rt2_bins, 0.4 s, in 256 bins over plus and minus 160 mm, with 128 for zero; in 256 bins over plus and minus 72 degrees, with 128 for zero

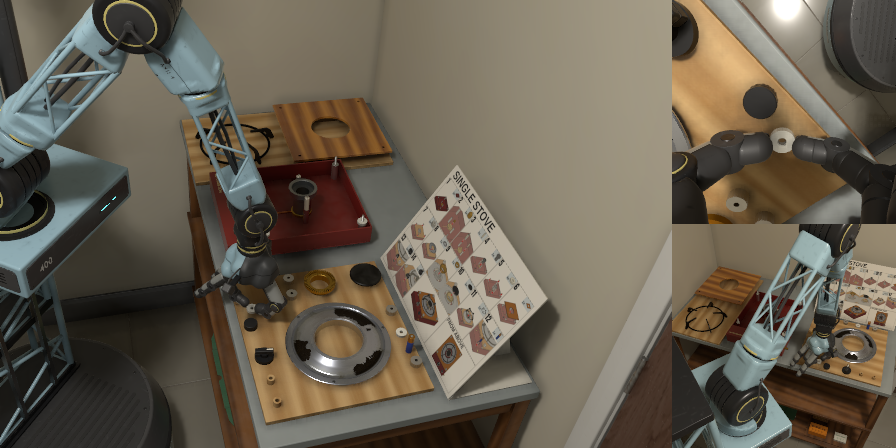R 509 154 27, 0 0 -100, -99 13 0, 16, tips 0 -22 158, 30 116 165, 0 17 160, -30 115 165. Base. Camera 999 -851 1247, -23 72 -65, 93 37 8

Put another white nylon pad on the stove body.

0 128 128 142 128 128 128 253 128 128 128 128 130 126 128 128 128 128 127 129 128 128 128
